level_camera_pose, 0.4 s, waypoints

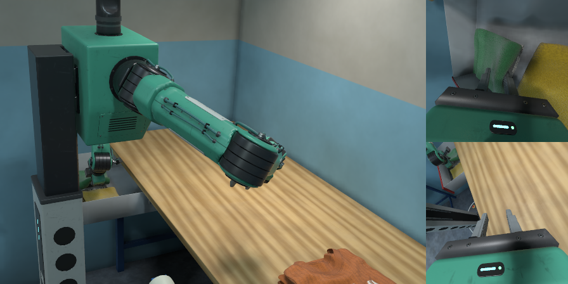R 131 689 1376, -31 77 56, 95 22 21, 42. L -466 969 1907, -33 69 64, 32 72 -61, 30. Base. Camera 1696, 2 37 93, 100 -6 0
R533672594469577556595522521042 L384742727467569564532572439030 B500500500

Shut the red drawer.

L388736719467571563532571437033
